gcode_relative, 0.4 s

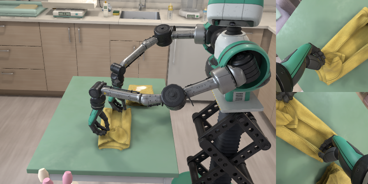R 521 -71 33, -58 0 -82, 82 6 -58, 3, tips 16 40 123, 21 58 125, 4 58 125, -12 57 122, -27 58 109. L 585 137 44, -59 2 -81, -80 14 58, 0, tips 15 -42 122, 22 -56 125, 4 -57 125, -12 -56 122, -28 -59 109. Base. Camera 439 1315 850, 0 -89 -46, -100 -2 3

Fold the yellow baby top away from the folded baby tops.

T1 G91 G1 X3.7 Y-0.3 Z0.5 A-0.1 B-3.0 C0.1 S20.1
T1 M100 (thumb) 0.0 -5.4 -0.1
T1 M100 (index) 0.0 5.4 0.1
T1 M100 (middle) 0.0 5.4 -0.1
T1 M100 (ring) 0.0 5.9 -0.1
T1 M100 (little) -0.1 7.5 0.0
T2 G91 G1 X2.8 Y0.0 Z0.8 A-0.2 B-5.8 C-0.1 S20.1
T2 M100 (thumb) -0.3 5.5 0.1
T2 M100 (index) -1.0 -6.6 0.2
T2 M100 (middle) 0.0 -5.2 0.0
T2 M100 (ring) 0.0 -7.1 -0.1
T2 M100 (little) -0.1 -6.1 0.0
